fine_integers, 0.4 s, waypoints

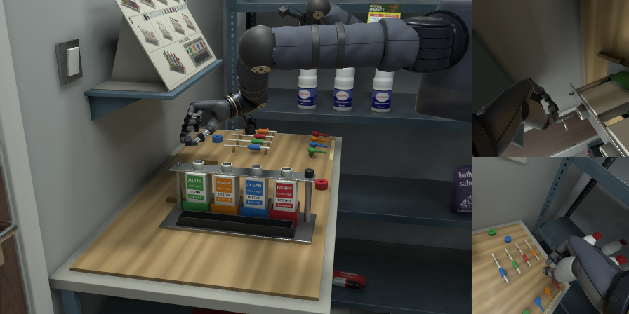R 643 -92 304, 10 14 -98, 85 -52 1, 0, tips 15 37 125, 16 56 126, 6 44 74, -10 40 66, -21 39 60. L 546 445 204, -29 89 -35, -95 -31 0, 7, tips 15 -32 124, 16 -62 125, 7 -45 63, -10 -42 56, -22 -42 51. Base. Camera -351 1257 610, 63 -69 -35, -74 -67 -1
64291,-9198,30353,-26662,-14923,-2419,0,1497,3748,12455,1628,5623,12559,626,4373,7411,-1004,4038,6635,-2112,3872,5989,54576,44505,20388,-17367,12637,11993,657,1549,-3180,12394,1584,-6201,12473,675,-4472,6321,-1015,-4249,5615,-2185,-4158,5114,0,0,0

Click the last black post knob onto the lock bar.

64298,-9245,30346,-26642,-14911,-2493,0,1490,3764,12497,1613,5578,12582,627,4384,7350,-1011,4065,6572,-2167,3933,5901,56231,46751,18710,-14623,11230,13542,0,1647,-4398,11992,1744,-4923,12088,672,-4473,6312,-1025,-4260,5576,-2118,-4079,5189,2,3,-11
